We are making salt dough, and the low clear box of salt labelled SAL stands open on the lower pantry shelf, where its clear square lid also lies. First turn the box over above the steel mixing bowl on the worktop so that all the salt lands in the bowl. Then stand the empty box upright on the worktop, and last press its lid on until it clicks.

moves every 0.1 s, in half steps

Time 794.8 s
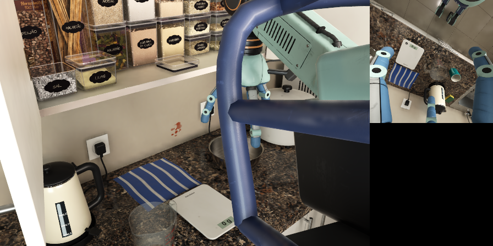C525 R529575406500600500422500438142t500418647i571541647m429541647e564557341

hold
R500496500
R500484500e500484500
R500468500e502466499
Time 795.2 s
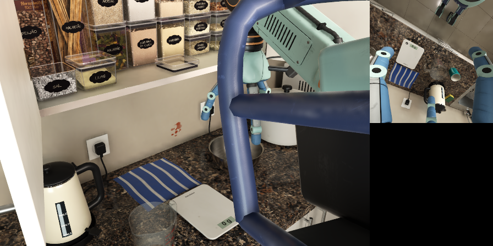C525 R529572406500600500422500438142t500418647i571541647m429541647e564556341

R498456501e500456500
R498446501e498458505
R500446500e497456503
R500450500e500452500
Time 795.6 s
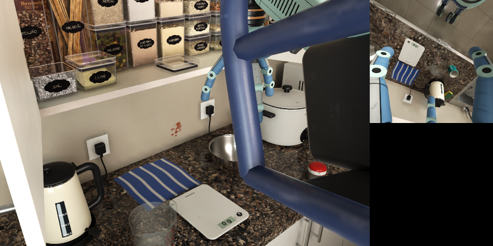C525 R529561406500600501422500438142t500418647i571541647m429541647e563547342

R500454500501500502500e503450497
R498458501e504450494
R500460500e504450494
R500460500e504448494
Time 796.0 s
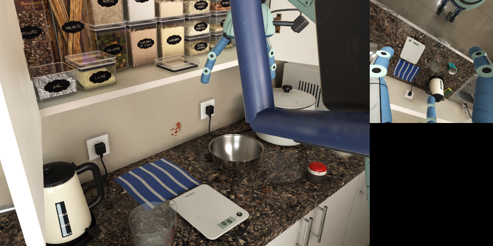C525 R529553406499600501422500438142t500418647i571541647m429541647e564536341

R501462502e504448494
R500470500e507448490
R498488501499500498500e506460489
R500500500
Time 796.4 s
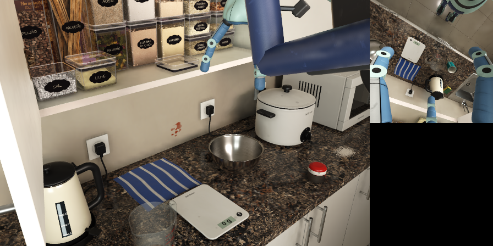C525 R528547407500600501422500438142t500418647i571541647m429541647e565526339

hold
hold
hold
hold
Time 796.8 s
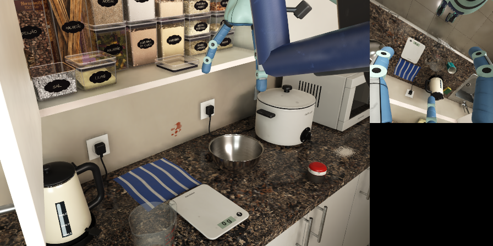C525 R529547406500600501422500438142t500418647i571541647m429541647e565525339

R475500507502502504500t500511500i491495500m509495500
R452500507504504509500t500512500i490494500m510494500
R426498507509508516500t500511500i491495500m509495500
R406498510514510520500t500507499i491495499m509495499
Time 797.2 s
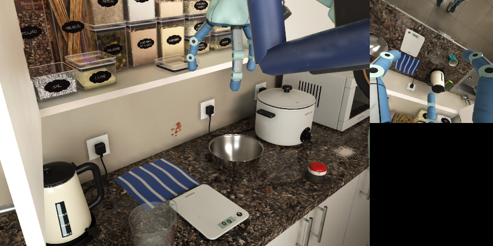C525 R517547408492600506419497441122t500431647i560535647m440535647e563526340

R396500513515510522500t500506500i491495500m509495500
R396500513514512525500t500505500i491495500m509495500
R398500512514512525500t500506500i490494500m510494500
R398500512514510525500t500507500i490494500m510494500
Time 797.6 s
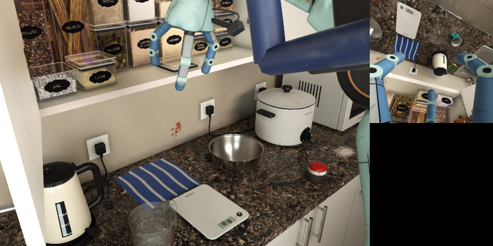C525 R494547411477596517416489448099t500439647i548528647m452528647e559527342

R396500513514510525500t500508500i490494500m510494500
R396500513514510525500t500508500i490494500m510494500
R394500514514510525500t500508500i490494500m510494500
R394500514515512524500t500508500i490494500m511494500
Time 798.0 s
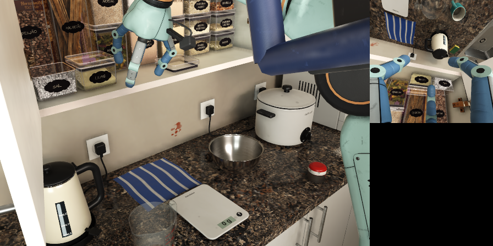C525 R471547414464589528414480453074t500449647i537521647m464521647e553529344

R396502513515512524500t500508500i489494500m511494500
R395502511514510525500t500511500i495497500m505497500
R398500512514510525500t500512500i495497500m505497500
R407500512515510522500t500512500i497498500
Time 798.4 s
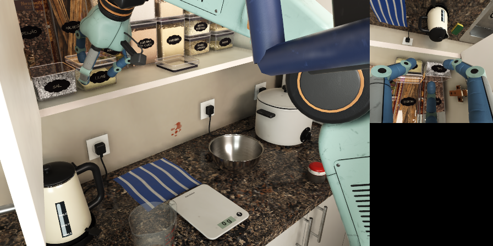C525 R452547417454580538414471457055t500460647i529517647m471517647e545531346

R429500508510506517500t500504499i494496498m506496498
R454500506508504512500t500515495i479488491m521488491
R478500504t500506499i494497498m506496498
Rt500515495i485492493m515492493
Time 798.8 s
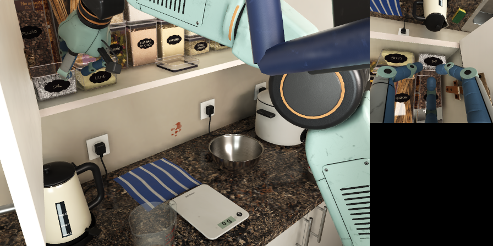C525 R440547419449574544415466458025t500473644i515509642m485508642e540534347

Rt500496502i511507504m489507504
hold
Rt500491503i506503505m494503505
Ri507504502m493504502
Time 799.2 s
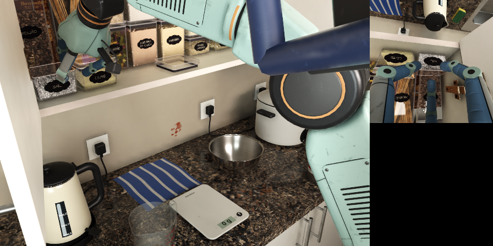C525 R440547419449573545416466458039t500469646i523513646m478513646e540533347

Rt500498501
Rm495503500
hold
hold
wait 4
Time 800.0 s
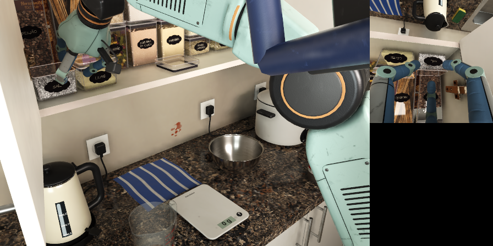C525 R440547419449573545416466458048t500468647i528516647m472516647e540533347

R487504510
R472512521
R457522535
R451528538
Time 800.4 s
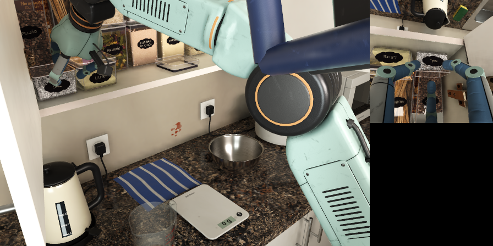C525 R434550424449574544416466458048t500468647i528516647m472516647e534538351

R466534527
R485536511
R504532498
R511526491
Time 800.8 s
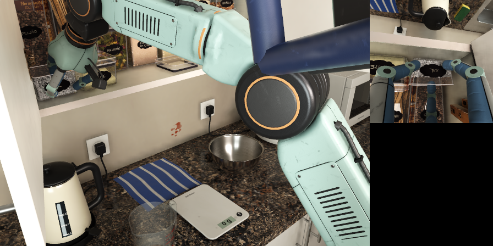C525 R431558426449573545416466458048t500468647i528516647m472516647e531540353

R520516482
R526506475
R532500470m503498499
R531498468m505497499
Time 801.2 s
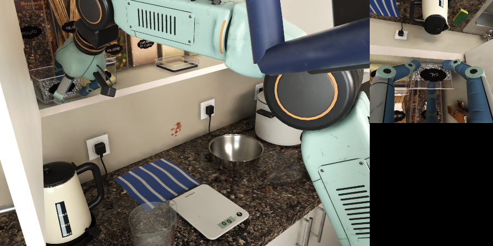C525 R437559421449573545416466458049t500468647i528516647m471517647e539534348

R530498471m507496499
R526500475m507496499
R520500482
R514500487m503499499
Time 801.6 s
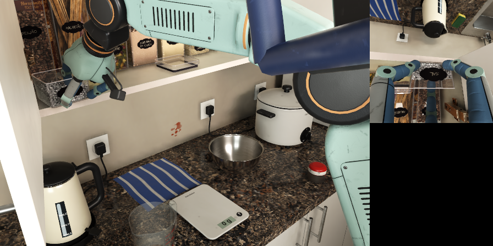C525 R442559416448573545416466458045t500468647i528516647m475514646e546530344

Rm500501499
Rm497503499
R500500500m494504500
hold
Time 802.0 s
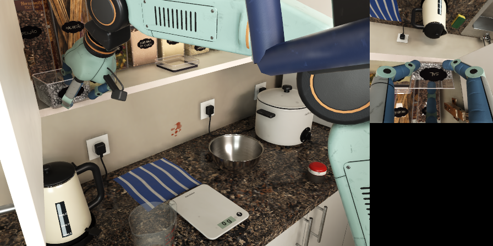C525 R442559415449573545416466458049t500468647i528516647m472517646e547530343

Rm498501501
Rt500487500i510505500m501499501
Rt500467500i524514502
Rt500468500i524514501
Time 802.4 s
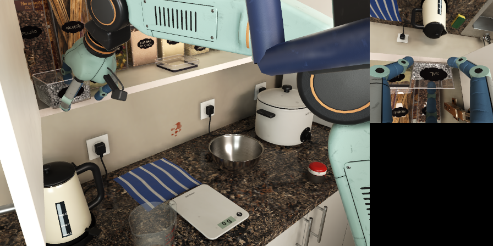C525 R442559415449573545416466458074t500446648i542524649m471517647e547530343

Rt500477499i523513499m501499500
hold
hold
Ri503502499
hold
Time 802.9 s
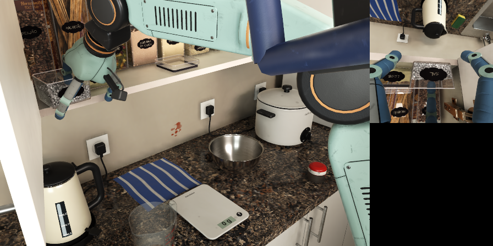C525 R442559415449573545416466458097t500431647i560534647m472516647e547530343

hold
hold
R492492506501506502500
R481484511502514504500
R469480519503518503500
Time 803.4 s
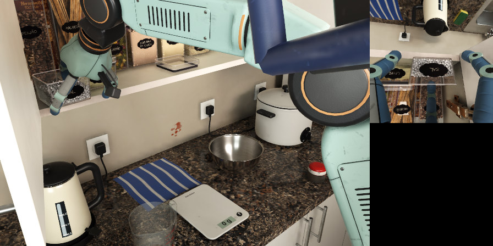C525 R440557417451572548414465464097t500431647i560534647m472516647e544531344

R465478525503518503500
R466482531
R470488531501506502500
R476494529
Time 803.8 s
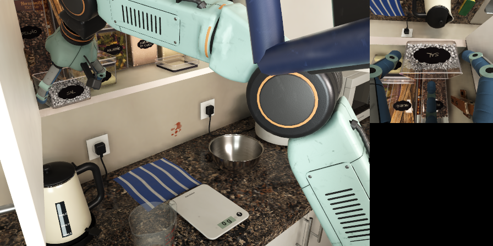C525 R433553424454571553411465470097t500431647i560534647m472516647e534537349

R477496526
R482498519
R488498512
Ri499504500
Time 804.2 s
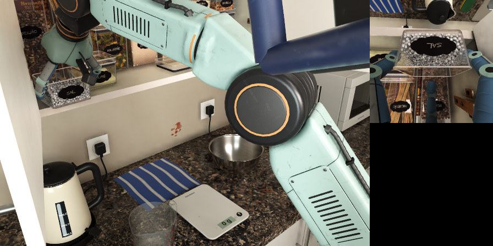C525 R430553427454571553411465470097t500431647i560532647m472516647e528542353

Ri499506500
R496500500i499509500
Ri498511499
Ri498511499
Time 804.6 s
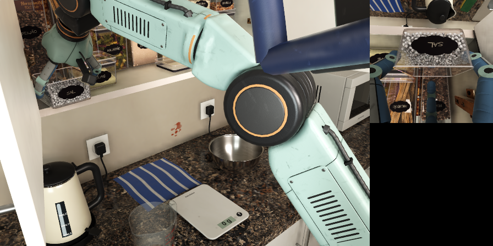C525 R430553428454571553412465469097t500431647i558536647m472516647e527542353

Rt500511500i500506499m508495500
Rt500513500i503500499m513492500
Ri503498499m521488490
Ri502497499m521488489
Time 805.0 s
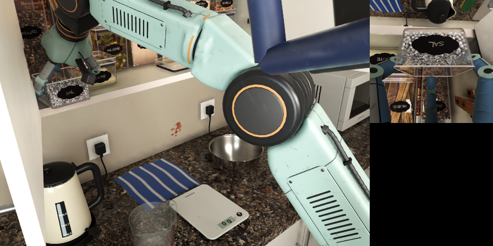C525 R430553428454571553411465470075t500442647i556535647m488507642e527542353

Rt500505500i491491499m520489487
Rt500506500i488488500m518490485
Rt500508500i486486500m517490484
Rt500509500i483484499m515491482
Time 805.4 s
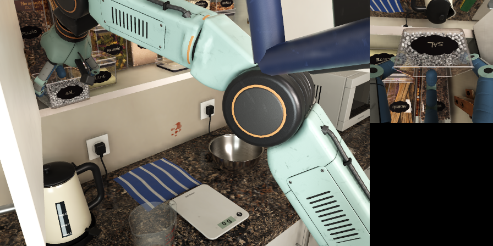C525 R429553427454571553411465470072t500442646i553532647m510494625e527542353

Rt500511500i482482499m511494483
Rt500513499m506496486
Rt500515499m503498489
hold
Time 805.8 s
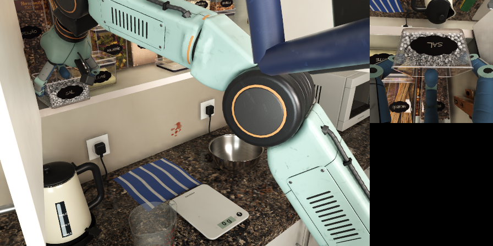C525 R429553427454571553411465470078t500442646i552531647m519489608e527542353

hold
hold
hold
hold
R501496497
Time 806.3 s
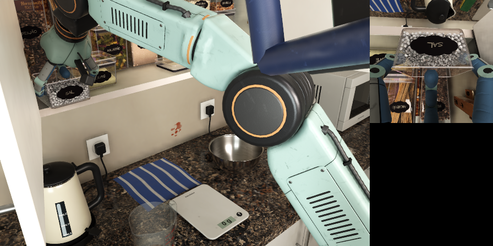C525 R429553427454571553411465470078t500442646i552531647m519489606e527542353

hold
hold
hold
R503490497
R506482493
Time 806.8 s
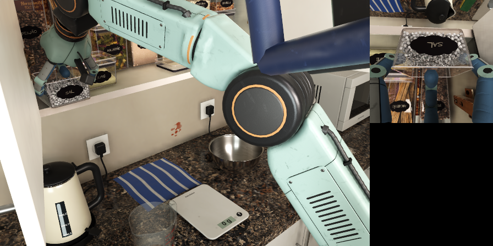C525 R430552427454571553411465470078t500441646i552531647m519489606e527542353

R519478478
R532478459
R544484447
R545494444
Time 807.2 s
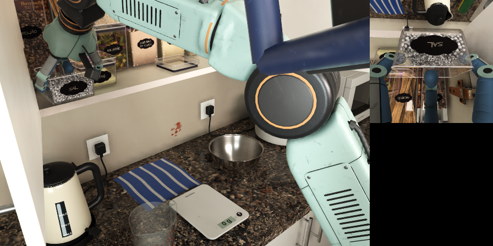C525 R435548420453571553412464470078t500441646i552531647m519489606e535536347

R536498455
R527498468
R514500483
hold
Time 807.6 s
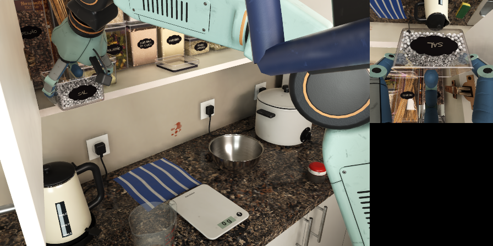C525 R441548412453571553412464470078t500441646i552531647m519489606e544531342

hold
hold
hold
hold
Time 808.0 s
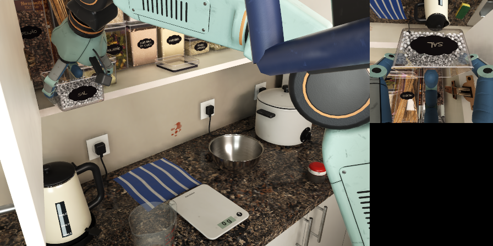C525 R441548413454571553411465470078t500441646i552531647m519489606e544531342

hold
R500500500
hold
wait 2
R522502496500504500500
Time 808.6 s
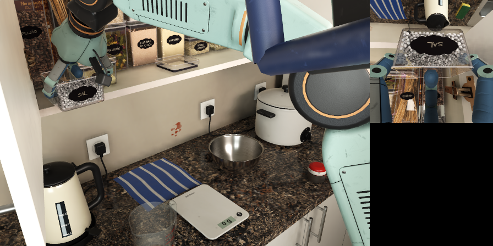C525 R441548413454571553411465470078t500441646i552531647m519489606e544531342

R548506495500510500500
R577508495500518500500
R596516498500522500500
R597526510500522500500
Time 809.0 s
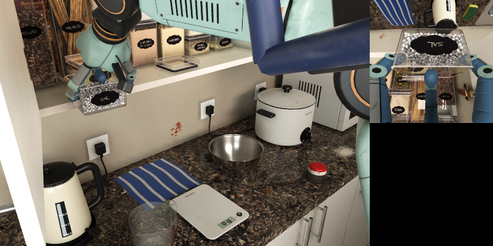C525 R456551412460570558409464480078t500441646i552531647m519489606e556526336

R590536529499522498500
R577544548499522498500
R565548560499520498500
R560552567499518498500
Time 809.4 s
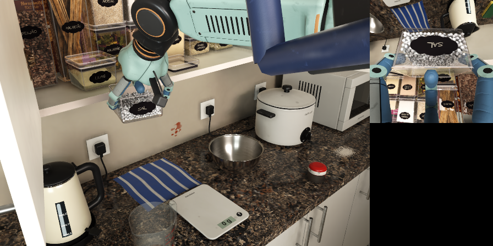C525 R472559420468571563407464493078t500441646i552531647m519489606e564525333

R556552569499518498500
R554552570499518498500
R554552570500516500500
R555552572500516500500
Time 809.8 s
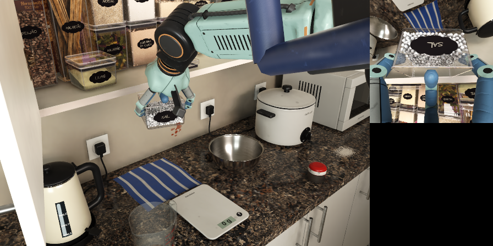C525 R485572437477571567407464506078t500441646i552531647m519489606e563525336

R555552572502518499500
R554554570501518497500
R552552571500516500500
R555552572500516500500
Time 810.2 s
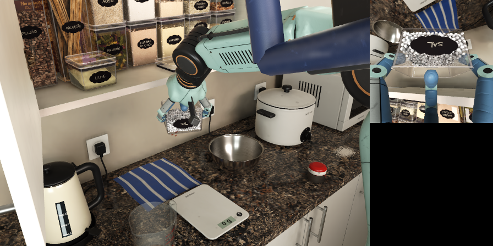C525 R496582451485571569408465516078t500441646i552531647m519489606e560527342

R555552572500518500500
R555552572502518499500
R552552571502516499500
R552552571500516500500
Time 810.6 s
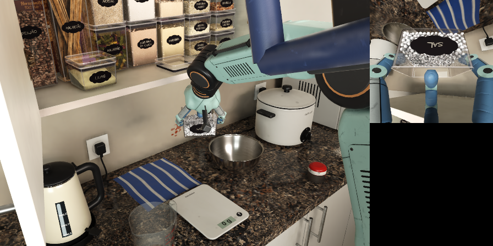C525 R508594466494571570411465528078t500441646i552531647m519489606e556530352

R555552572500516500500
R555550572502516499500
R554552570502518499500
R552552571500518500500
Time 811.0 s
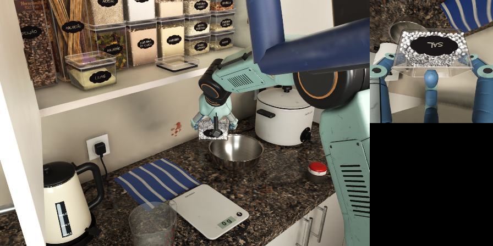C525 R520606482502571571415465538078t500441646i552531647m519489606e554536365

R552552571500516500500
R553552572500516500500
R552550571502516499500
R551550569502516499500
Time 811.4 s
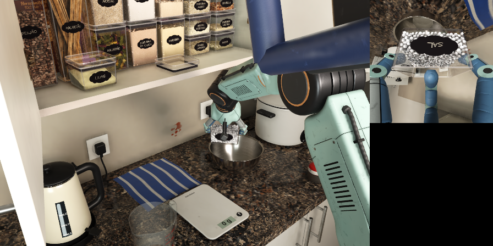C525 R532618498511571569420465549078t500441646i552531647m519489606e553545379

R546546562500514500500
R537534547500512500500
R522520529
R510506513502502499500
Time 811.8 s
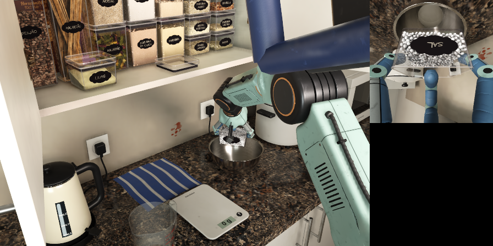C525 R542627510518571568425465556078t500441646i552531647m519489606e553554389

hold
hold
hold
hold
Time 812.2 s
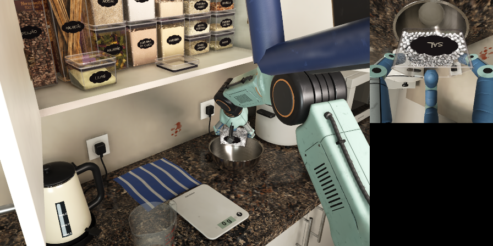C525 R542627511518571568425465556078t500441646i552531647m519489606e553554389

hold
hold
R499498498
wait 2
R499498498
R500500500
R504506509498492492500
R513516518495480480500
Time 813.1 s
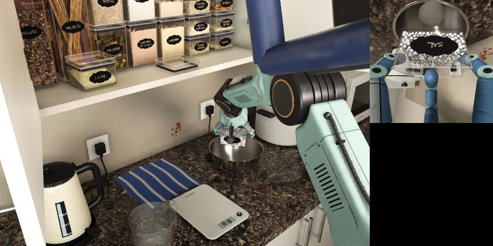C525 R542628512518571568423467555078t500441646i552531647m519489606e553555390

R521528532490468469500
R528534542489460461500
R530538546490456459500
R526536543489454457500
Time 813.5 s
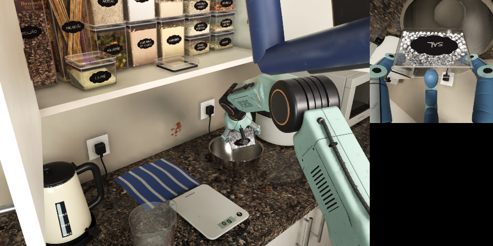C525 R548635520518571568406494532078t500442646i552531647m519489606e555563397

R525528535489454457500
R520518524489454457500
R515508513491454456500
R512500508491454456500
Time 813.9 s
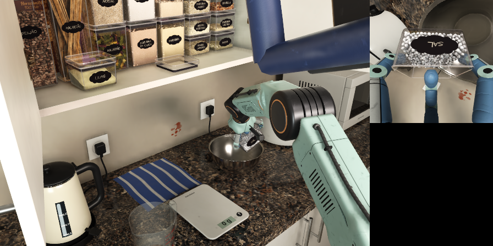C525 R552640526518571568404527498078t500442646i552532647m519489606e557569402

R508496507489456457500
R505496506490458459500
R501496506490462463500
R501496506491466467500
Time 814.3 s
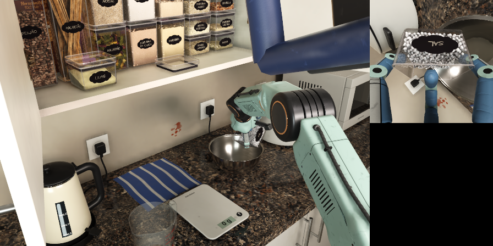C525 R553640527518571568422552466078t500442646i551532647m519489606e557571403

R500494504493470470500
R497494503496472473500
R497494503497476475500
R496496502498478477500
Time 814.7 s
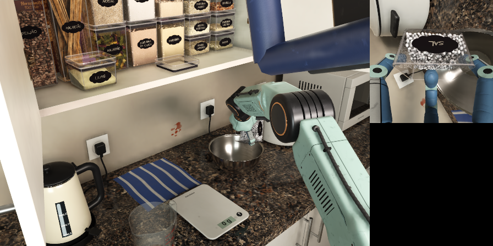C525 R553639529518570569443565450077t500443646i551533647m519489606e557571403

R495496503501480478500
R494498501501482478500
R494498501503482479500
R493498499503482479500
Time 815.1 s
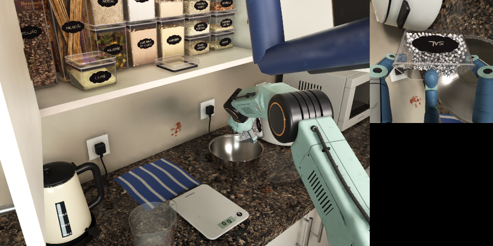C525 R552639529519566572462573443077t500443646i551533647m519489606e556571403

R493498499502484479500
R490498498502484479500
R489500496503484479500
R491500495507486477500
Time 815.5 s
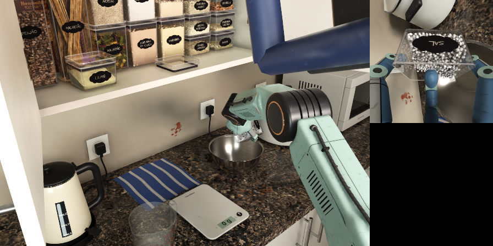C525 R550638529520562576481578441077t500443646i551533647m519489606e555570402

R490502493510488478500
R490502493510488480500
R490502493510488480500
R490500492510490480500
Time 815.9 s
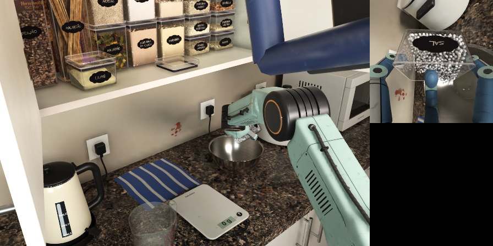C525 R548639528522553582499584446077t500443646i551534647m519489606e553569400

R490500492511490477500
R491498491511490477500
R492500493511490477500
R492498493511492477500
